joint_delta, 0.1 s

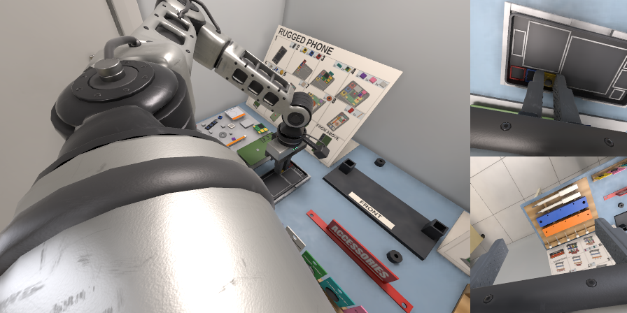R joints 1 131 42 98 -38 115 -143, 273 -297 521, 0 0 -100, 0 100 0, 110. L joints 92 75 -123 113 77 -61 144, 343 354 29, 0 1 -100, -98 -21 0, 13. Torso joints 416. Base. Head 66 49. Camera 71 71 506, 26 60 -76, 92 -40 0

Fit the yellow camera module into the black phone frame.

R500500500499500500500500 L500501500501499499501515 B500500500 E499500
